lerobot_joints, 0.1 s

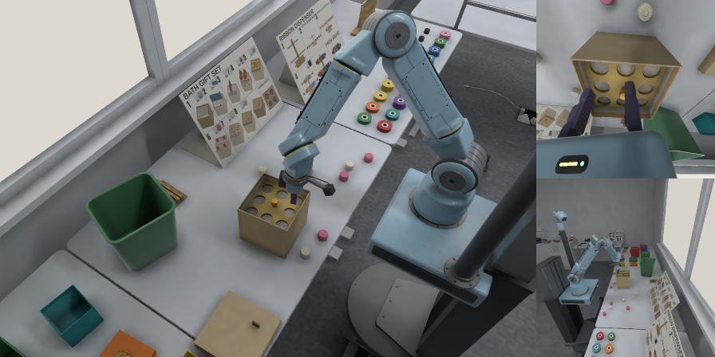R joints 0 36 49 119 -54 49 42, 406 257 196, 1 0 -100, -36 93 0, 45. Torso joints 584. Base. Camera 101 884 1093, 34 -55 -76, -85 -53 1
{"j1.pos": -0.3, "j2.pos": 36.4, "j3.pos": 48.7, "j4.pos": 119.5, "j5.pos": -54.5, "j6.pos": 49.1, "j7.pos": 41.8, "grip.pos": 63, "t1.pos": 584.1, "forward.pos": 0.0, "left.pos": 0.0, "turn_left.pos": 0.0}

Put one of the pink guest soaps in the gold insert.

{"j1.pos": 1.0, "j2.pos": 33.5, "j3.pos": 50.9, "j4.pos": 128.6, "j5.pos": -56.3, "j6.pos": 43.3, "j7.pos": 43.6, "grip.pos": 63, "t1.pos": 584.7, "forward.pos": 0.0, "left.pos": 0.2, "turn_left.pos": 0.0}
